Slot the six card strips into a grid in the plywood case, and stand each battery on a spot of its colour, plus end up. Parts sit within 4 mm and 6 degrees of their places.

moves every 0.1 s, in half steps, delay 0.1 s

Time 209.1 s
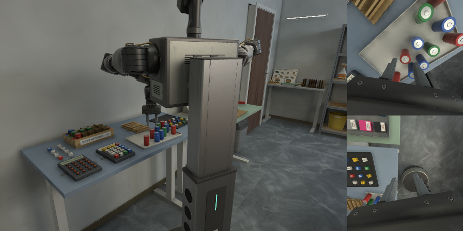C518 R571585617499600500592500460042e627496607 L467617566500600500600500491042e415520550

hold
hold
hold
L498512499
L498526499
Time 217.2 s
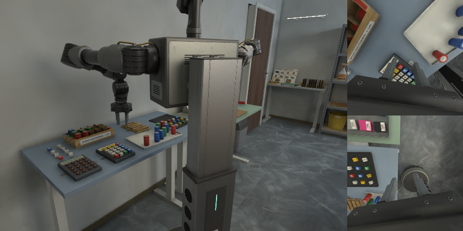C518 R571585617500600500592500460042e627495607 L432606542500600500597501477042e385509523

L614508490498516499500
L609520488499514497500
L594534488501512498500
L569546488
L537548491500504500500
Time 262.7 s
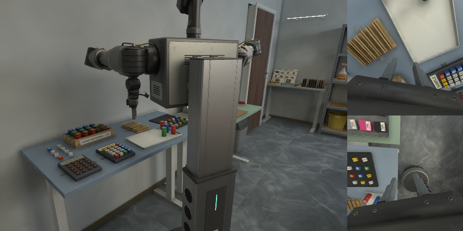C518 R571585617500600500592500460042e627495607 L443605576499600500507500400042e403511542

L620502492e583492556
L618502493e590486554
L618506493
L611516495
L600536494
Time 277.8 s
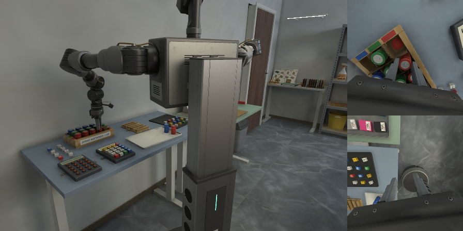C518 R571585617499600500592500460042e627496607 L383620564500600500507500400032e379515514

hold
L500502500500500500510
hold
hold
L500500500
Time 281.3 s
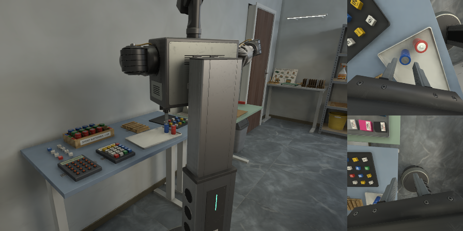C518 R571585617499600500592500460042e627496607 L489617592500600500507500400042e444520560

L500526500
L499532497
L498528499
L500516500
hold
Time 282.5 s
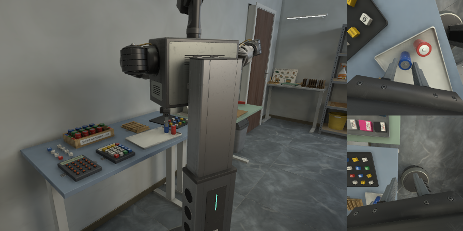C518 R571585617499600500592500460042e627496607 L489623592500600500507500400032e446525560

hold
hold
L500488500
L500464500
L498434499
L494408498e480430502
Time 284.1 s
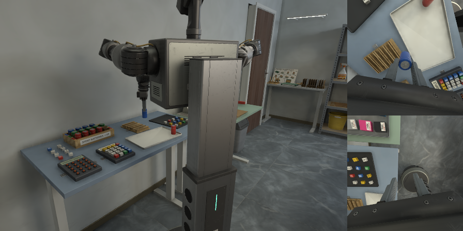C518 R571585617499600500592500460042e627496607 L446596590500600500507500400032e411501547

L379500497
L379498497
L382500496
L379498497
L380498500
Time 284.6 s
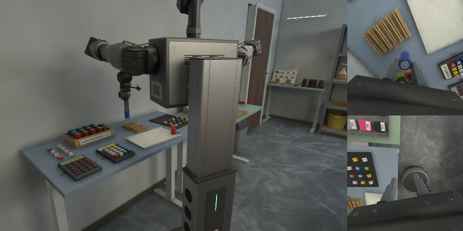C518 R571585617499600500592500460042e627496607 L417596589500600500507500400032e398500537

L380498500
L383500499
L381500498
L384504497
L387512498
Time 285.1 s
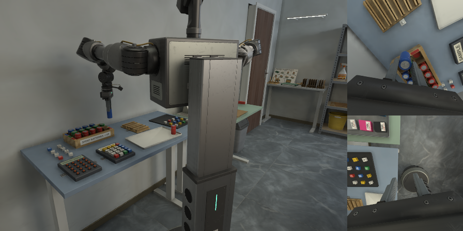C518 R571585617499600500592500460042e627496607 L388596588501600500507500400032e393501532

L406520498
L435528500e508544509
L466526500
L487516500
hold
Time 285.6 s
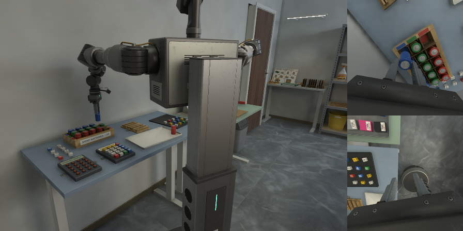C518 R571585617500600500592500460042e627496607 L373602588500600500507500400032e394509533

L503498499
hold
hold
L500522500
L500546500
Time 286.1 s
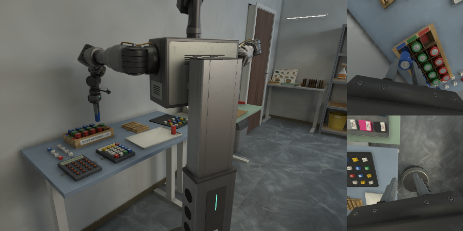C518 R571585617499600500592500460042e627496607 L373603588500600500507500400032e394510533

L500568500
L500574500
L500564500
L500546500
L500524500
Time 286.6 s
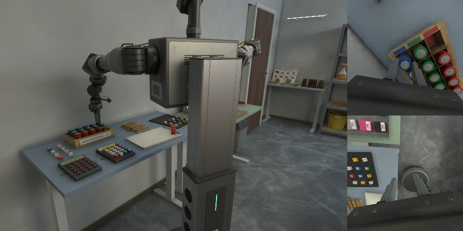C518 R571585617500600500592500460042e627496607 L373619588500600500508500400032e398522536

hold
hold
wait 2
L501500498500500500510
hold
hold
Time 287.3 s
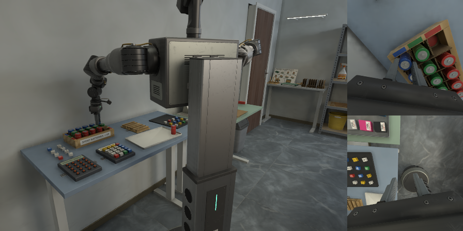C518 R571585617499600500592500460042e627496607 L373620588500600500507500400034e398523536

L500500500
L500488500
L502464501
L515442500
L540434498
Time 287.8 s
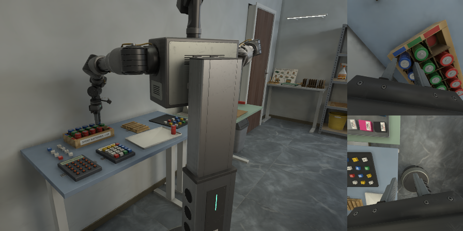C518 R571585617500600500592500460042e627496607 L374616588500600500507500400042e396518535

L573444496
L600462494
L619480494498500499500
L623492495e507486511
L625498496
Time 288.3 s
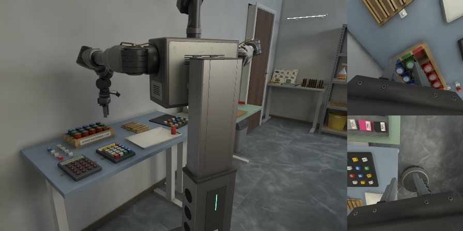C518 R571585617500600500592500460042e627496607 L395606587499600500508500400042e393510532

L623500495
L626502494
L624500493
L626500494
L625500496
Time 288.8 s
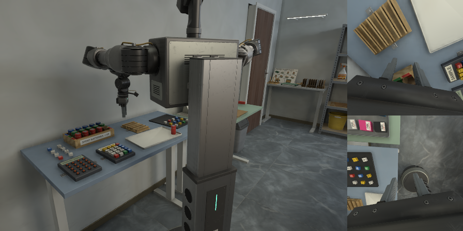C518 R571585617500600500592500460042e627496607 L425606587500600500508500400042e400511539

L626500494e558508543
L624500493e565502546
L624500493e572504546
L624500493e582490547
L623500495e588492547
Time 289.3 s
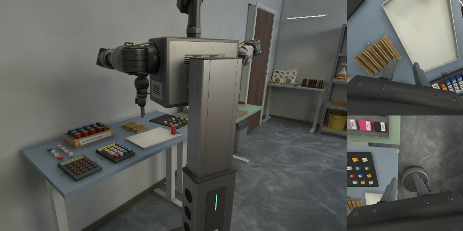C518 R571585617500600500592500460042e627496607 L456606586500600500508500400042e416512551

L623498495e593496544
L626502494e595506537
L624506493
L618518493
L609532495
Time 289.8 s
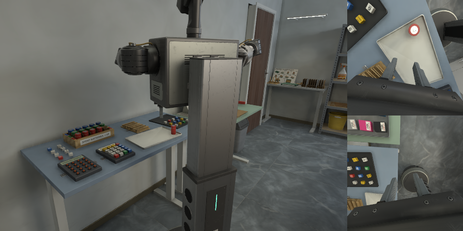C518 R571585617500600500592500460042e627496607 L486606585500600500508500400042e440513560

L583544497
L549552499
L517542499
L503522499
hold
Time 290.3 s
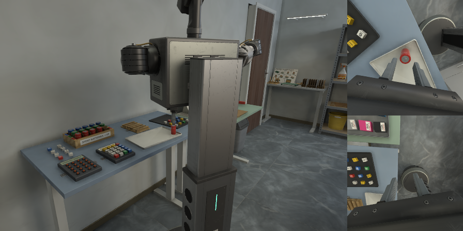C518 R571585617499600500592500460042e627496607 L501616585500600500508500400042e452522561

L500500500
hold
L500502500
L500512500
L498526499
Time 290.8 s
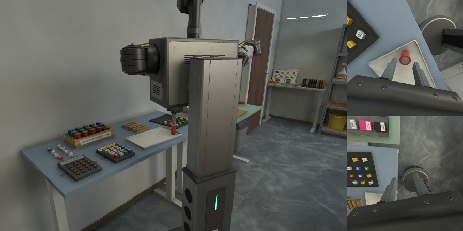C518 R571585617499600500592500460042e627496607 L501617585500600500508500400042e452522561

L498530499
L500528500
L502518501
L500508500
hold
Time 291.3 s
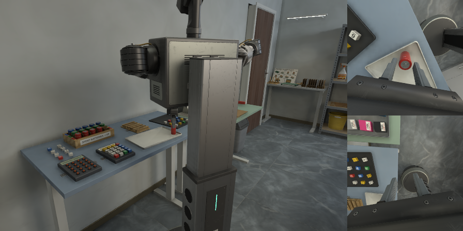C518 R571585617499600500592500460042e627496607 L501623585500600500507500400042e453526561

hold
hold
L501500498500500500478
hold
hold
hold
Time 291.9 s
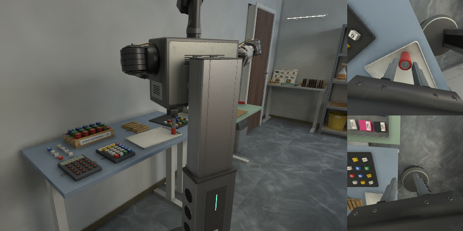C518 R571585617499600500592500460042e627496607 L501623584500600500508500400032e453526561

L500494500
L500474500
L498446499
L494414500
Re500498500 L485396500e477410505
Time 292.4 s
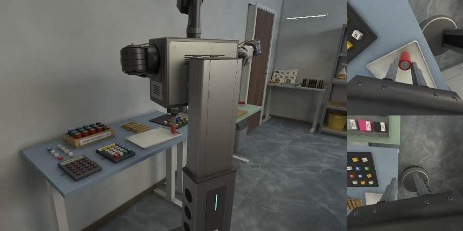C518 R571585617499600500592500460042e627496607 L501617585500600500508500400032e450520561

L461398496e458398499
L429416492e430414488
L401446489e406446479
L382470490e394468471
L373486489e394478464
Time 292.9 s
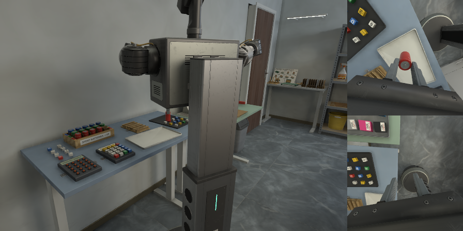C518 R571585617499600500592501460042e627496607 L486597583500600500507500400032e433503558

L374496487
L373498489
L376500488
L378500489
L374500487
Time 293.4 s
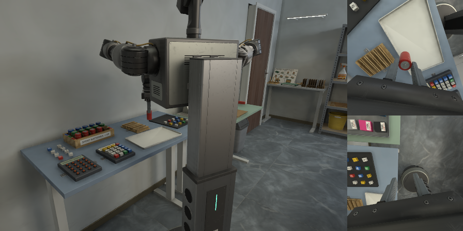C518 R571585617499600500592500460042e627496607 L455596580500600500507500400032e409501546

L373500489e421486439
L373500489
L376498488
L376498488
L375498490
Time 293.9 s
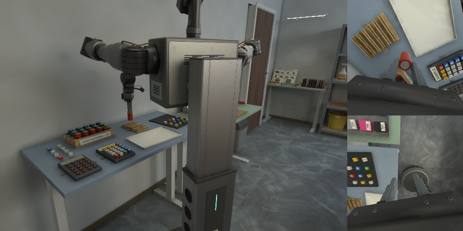C518 R571585617499600500592500460042e627496607 L425596576500600500507500400032e392499530

L377502490
L378508489
L388516490
L415526490
L447532494
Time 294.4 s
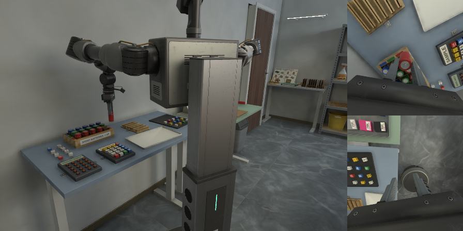C518 R571585617499600500592500460042e627496607 L396598573500600500507500400032e383502520

L477522499
hold
hold
L503498499
hold
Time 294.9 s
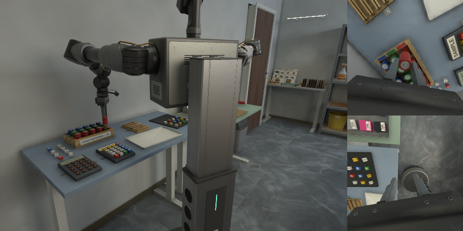C518 R571585617499600500592500460042e627496607 L391602573500600500507500400032e383504520

hold
L500522500
L500544500
L501568498
L500572500
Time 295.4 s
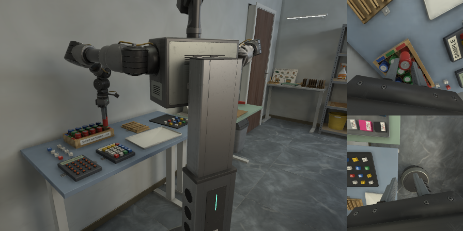C518 R571585617499600500592500460042e627496607 L391608573500600500508500400032e384509521

L500566500
L500546500
L500524500
hold
hold
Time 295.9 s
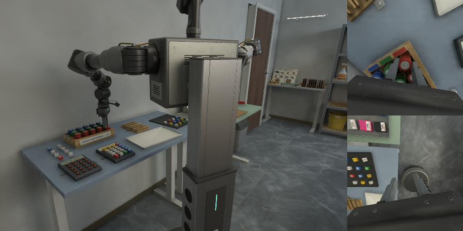C518 R571585617499600500592500460042e627496607 L391620573500600500508500400032e385516523

hold
hold
L501500498500500500532
hold
hold
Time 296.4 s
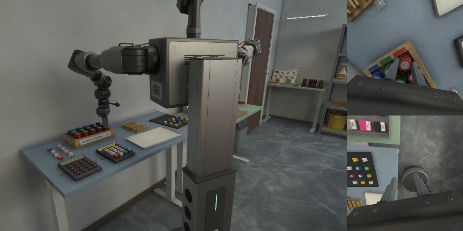C518 R571585617499600500592500460042e627496607 L391620573500600500507500400043e385516522

L500500500
hold
hold
L500488500
L500468500
L496442499
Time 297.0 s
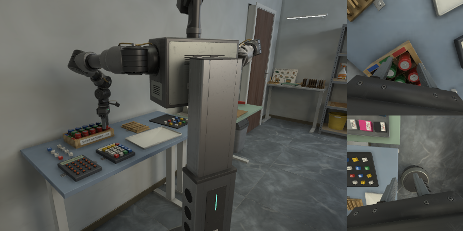C518 R571585617500600500592500460042e627496607 L391619573500600500507500400064e384514522

L488418498e486442483
L473406493e486430477
L455404490
L438412484
L423420484
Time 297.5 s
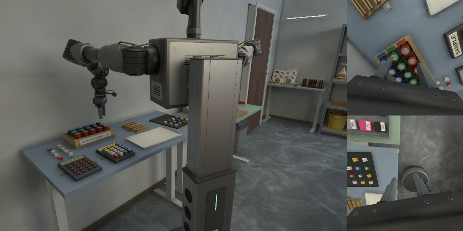C518 R571585617499600500592500460042e627496607 L385598571500600500507500400064e381500516

L418430482
L418436482
L430446484
L445460487
L464474493
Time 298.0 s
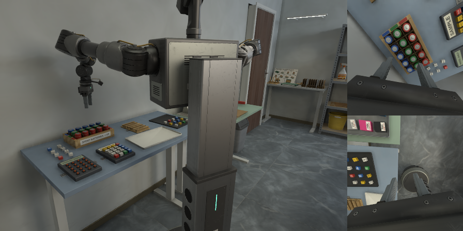C518 R571585617499600500592500460042e627496607 L366583567500600500507500400064e379492510

L484488497
hold
hold
hold
hold
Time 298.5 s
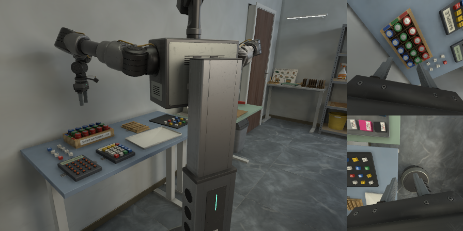C518 R571585617499600500592500460042e627496607 L363580566500600500507500400064e379492510

hold
hold
hold
hold
hold
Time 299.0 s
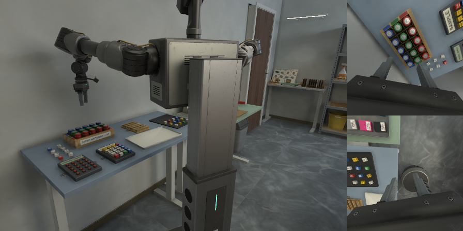C518 R571585617499600500592500460042e627496607 L363580566500600500507500400064e379492510

done
